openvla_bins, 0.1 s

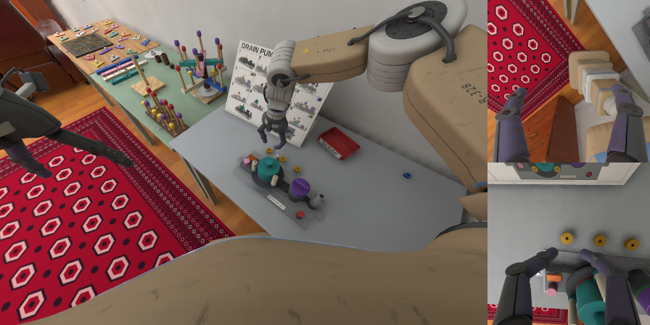R 105 -75 633, 2 53 85, 79 51 -34, 32, tips 0 -25 146, 0 24 146. L -300 9 306, 2 54 84, 99 -13 6, 126, tips 0 75 146, 0 -74 147. Base. Camera 566, -2 -53 -84

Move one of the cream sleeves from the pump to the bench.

127 130 110 128 120 116 64 128 128 128 128 128 128 128 128 128 128 128 128 255 128 128 128 128 128 128 128 128 128
